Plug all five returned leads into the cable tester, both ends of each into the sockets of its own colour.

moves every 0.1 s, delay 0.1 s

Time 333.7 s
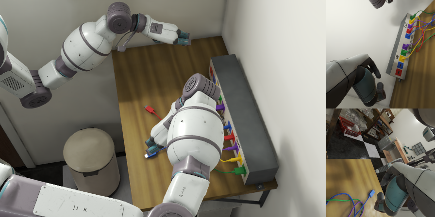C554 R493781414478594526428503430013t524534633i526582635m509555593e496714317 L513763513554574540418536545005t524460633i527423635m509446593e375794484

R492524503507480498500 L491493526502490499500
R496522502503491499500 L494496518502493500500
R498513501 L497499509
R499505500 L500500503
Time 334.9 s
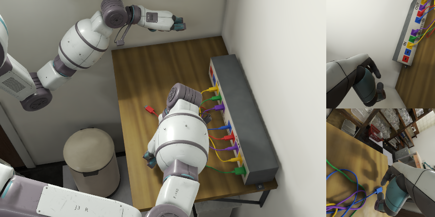C554 R489798417472590533454518413013t524534633i526582635m509555593e494722319 L508760526547572550412536532005t524460633i527423635m509446593e376795482

R499510501
R496505505
R493502508e501500507
R491501512e502499510
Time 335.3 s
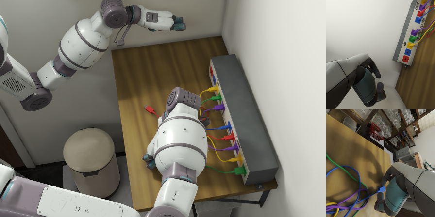C554 R487801419472590534454518413013t524534633i526582635m509555593e493724320 L508760526547572550412536532005t524460633i527423635m509446593e376795482

R491500514
R493500516
R495500516
R497500514
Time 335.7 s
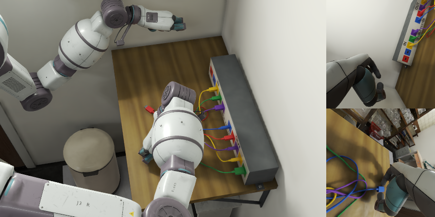C554 R485801424472590534454518413013t524534633i526582635m509555593e494725324 L508760526547572550412536532005t524460633i527423635m509446593e376795482

R498500511
R499499507
hold
hold
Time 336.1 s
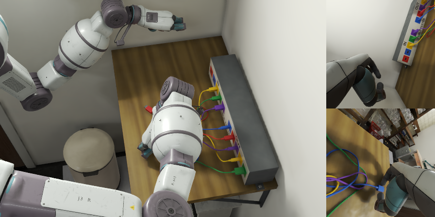C554 R484801428472590533454518413013t524534633i526582635m509555593e494725329 L508760526547572550412536532005t524460633i527423635m509446593e376795482

hold
hold
R499501504
R498502509500499500500
R498502513497498502500
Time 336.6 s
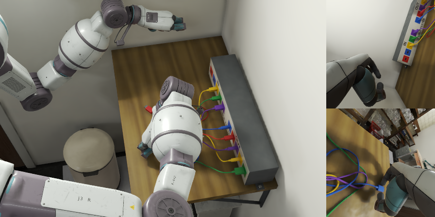C554 R484801429472590534454518413013t524534633i526582635m509555593e494725329 L508760526547572550412536532005t524460633i527423635m509446593e376795482

R500502514492497505500
R504503507488497508500
R508504498487497508500
R506505495491498505500
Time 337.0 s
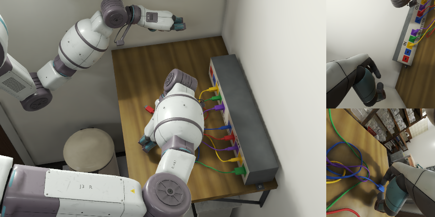C554 R485803432462590519457501410013t524534633i526582635m509555593e494726343 L508760526547572550412535532005t524460633i527423635m509446593e376795482

R502504497
R500503499
hold
Ri499501501
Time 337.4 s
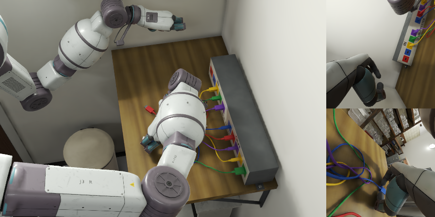C554 R485803431460590516458498409013t524534633i526581634m509555593e494727345 L508760526548572550412536532005t524460633i527423635m509446593e376795482

Ri499502501
Rt500501500i500500501
R499500500t500505500i500496501
R498499500
R499500501i500496500
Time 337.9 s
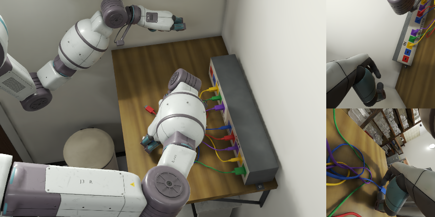C554 R485803431460590516458498409010t524537633i526579635m509555593e494727345 L508760526547572550412536532005t524460633i527423635m509446593e376795482

R500502500i501495500
R500503500t500501500i501495500
Rt500502500e501498500
Rt500500499i500499499
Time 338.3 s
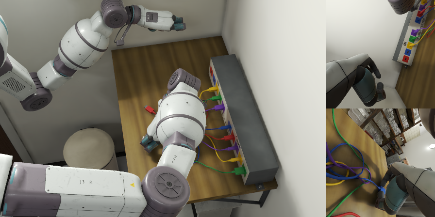C554 R485803431460590516458498409005t524539633i527575635m509555593e494726345 L508760526548572550412536532005t524460633i527423635m509446593e376795482

R500502501t501504498i501496498m500500497
R497497504t501508496i501492496m500499496e503491503
R493491507501501500500t501509496i501491496e506482505
R488487513501506500500i501492497m500500496e504485505
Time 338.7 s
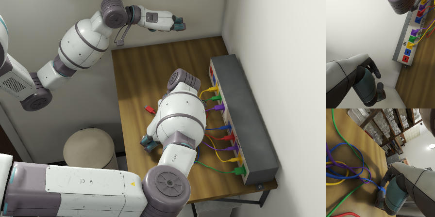C554 R484803432460590516458498409004t525540632i527574634m509555590e494725346 L508760526547572550412535532005t524460633i527423635m509446593e376795482

R484488518500513500500t501509497i502491497m500500496e500497503
R484489526500522500500t500506498i501494498m500500496e498506500
R487491532500529500500t501507498i501493497m500500496e498510497
R492492536500533500500t501508497i501492496m500500496e496513496
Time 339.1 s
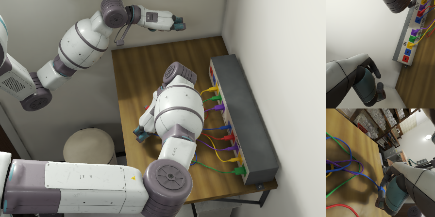C554 R479798440465591523442498418003t524541632i527574635m509554585e495722347 L508760526548572550412536532005t524460633i527423635m509446593e376795482

R496492538500534501500t501509497i501491496m500500496e494517495
R500491539501535500500t501510496i502491495m500500496
R502493538501535500500t501511496i502489495m500501497
R506493538501534500500
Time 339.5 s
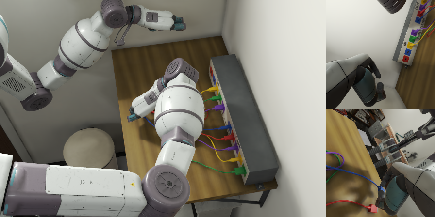C554 R478795456480591536411498454003t524541633i527574635m509554581e493727346 L508760526547572550412536532005t524460633i527423635m509446593e376795482

R511493537501534500500e498504497
R514494536501534500500e500501497
R518494535501535500500e500499497
R520495534501535500500e500500499
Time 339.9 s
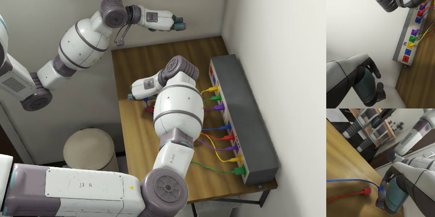C554 R484792473501592540400499507003t524541633i527574636m509555579e493729346 L508760526548572550412536532005t524460633i527423635m509446593e376795482

R522494532501534500500e501496500
R524496530501534500500e503494502
R526496529501534500500e504490505
R529495527501534499500
